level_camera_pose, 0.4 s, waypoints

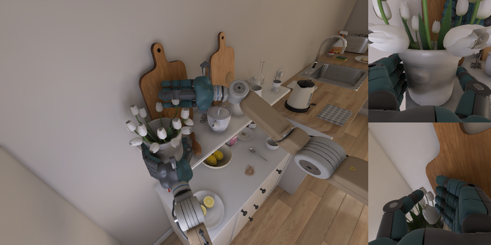R -99 320 555, -100 -3 5, 3 48 88, 30, tips 0 -29 180, 43 26 183, 14 26 183, -14 26 183, -43 26 183. L -123 505 444, -34 0 94, 94 -1 34, 136, tips 0 84 180, 43 -78 183, 14 -78 183, -14 -78 183, -43 -78 183. Camera 957, -6 64 76, 100 10 0
R475580389400497505503548588030t500500500i500500500m500500500r500500500l500500500 L469626361466500594594499534136t500500500i500500500m500500500r500500500l500500500

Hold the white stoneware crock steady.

R478574392401494509504550586031 L469626361466500594594499534138t500501500i500499500m500499500r500499500l500499500
